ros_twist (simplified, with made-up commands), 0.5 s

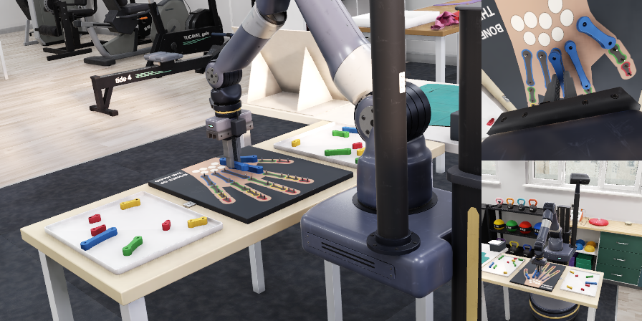R 527 37 848, 0 0 -100, 3 -100 0, 11. Base. Camera -728 968 1375, 75 -57 -32, -63 -77 -10

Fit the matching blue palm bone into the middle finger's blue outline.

twist: {linear: {x: -0.001, y: 0.001, z: -0.014}, angular: {x: 0.00, y: 0.00, z: 0.00}}
gripper: {position: 0.000}
cmd_vel: {linear: {x: 0.000, y: 0.000}, angular: {z: 0.000}}
